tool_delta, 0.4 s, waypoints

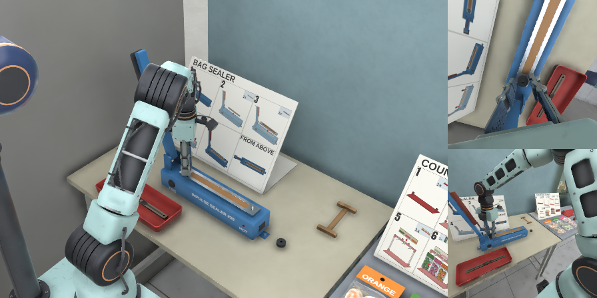R -96 1045 1243, 0 100 0, -7 0 -100, 34. Base. Camera 1143, 1 62 78, 100 -1 0

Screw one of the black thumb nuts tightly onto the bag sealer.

R500500500500500398500
